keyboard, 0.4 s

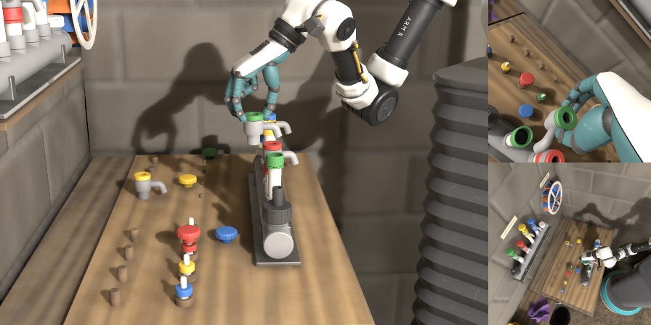R 17 296 1117, 0 100 0, -98 0 -19, 28, tips 15 25 124, 24 68 125, 6 68 125, -10 42 56, -22 42 51. Base. Camera 552, 0 33 94, 100 0 0

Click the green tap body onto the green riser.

> d32 f2 s19 x15
